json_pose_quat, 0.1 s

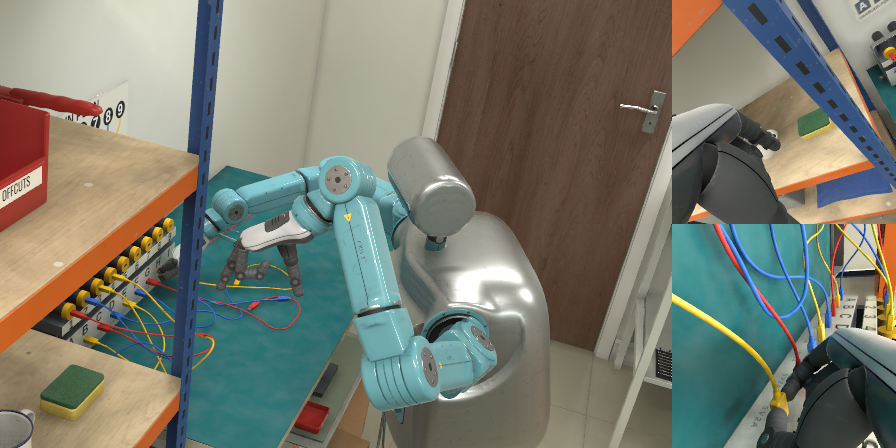R 651 -360 817, 60 -26 -76, 34 94 -6, 5, tips 19 33 107, 18 59 108, 6 45 63. L 474 300 1210, 0 0 -100, -100 0 0, 72, tips 15 12 123, 16 -105 124, 6 -44 74. Base. Camera 565 1471 1938, -14 -88 -46, -99 9 14
{"right": {"position": [0.651, -0.360, 0.817], "rotation": [0.337, 0.149, 0.926, -0.087], "gripper": 0.005, "thumb": [0.019, 0.033, 0.107], "index": [0.018, 0.059, 0.108], "middle": [0.006, 0.045, 0.063]}, "left": {"position": [0.474, 0.300, 1.210], "rotation": [0.000, -0.707, 0.707, -0.001], "gripper": 0.072, "thumb": [0.015, 0.012, 0.123], "index": [0.016, -0.105, 0.124], "middle": [0.006, -0.044, 0.074]}, "base": [0.000, 0.000, 0.000]}

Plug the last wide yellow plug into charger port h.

{"right": {"position": [0.655, -0.363, 0.816], "rotation": [0.337, 0.151, 0.925, -0.087], "gripper": 0.000, "thumb": [0.019, 0.053, 0.094], "index": [0.022, 0.040, 0.094]}, "left": {"position": [0.475, 0.299, 1.210], "index": [0.016, -0.106, 0.124]}}
